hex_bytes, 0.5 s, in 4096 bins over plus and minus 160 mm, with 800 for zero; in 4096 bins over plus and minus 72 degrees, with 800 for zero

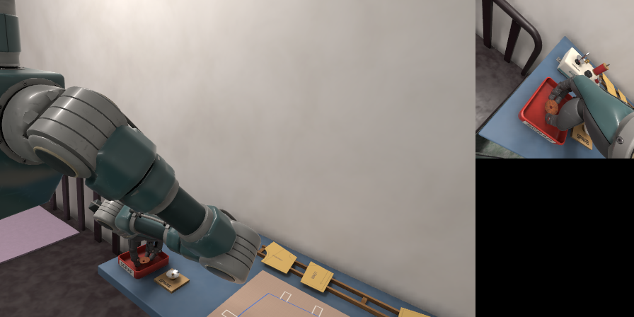R -208 571 796, 1 100 2, 54 -3 84, 28, tips 15 24 125, 25 67 126, 6 67 125, -10 41 60, -22 41 54. Base. Camera 1471, 3 29 96, 99 -11 0

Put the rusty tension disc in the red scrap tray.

7F8804800800800800AF07F17A180E814851817800826809800800800800800800800800800
